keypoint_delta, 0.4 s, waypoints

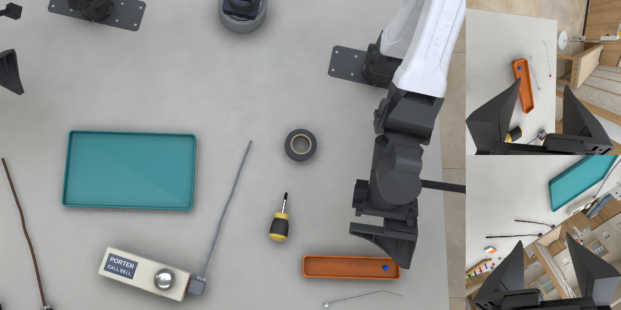R -408 855 300, 25 62 -74, 91 -41 -4, 75. L 287 862 25, 1 65 -76, -27 -73 -63, 75. Camera 1782, 0 98 21, 100 0 0

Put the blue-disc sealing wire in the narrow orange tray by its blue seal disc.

R500500500 L504503510493487495492494486
